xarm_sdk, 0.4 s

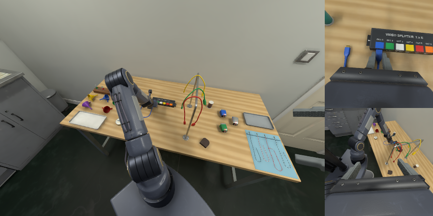R 329 -44 522, -18 79 -59, 94 32 14, 110. L 410 629 21, 51 37 -78, 58 -81 0, 19. Camera 23 61 741, 43 50 -75, 76 -65 0
right.set_servo_cartesian([329.2, -43.7, 522.3, 166.9, -52.8, 119.4])
right.set_gripper_position(850)
left.set_servo_cartesian([410.0, 628.9, 21.0, -179.7, -39.1, 35.3])
left.set_gripper_position(145)

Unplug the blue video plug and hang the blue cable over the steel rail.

right.set_servo_cartesian([330.2, -43.1, 522.1, 166.8, -52.8, 119.5])
left.set_servo_cartesian([393.6, 615.5, 27.3, -179.2, -38.7, 34.0])
left.set_gripper_position(0)
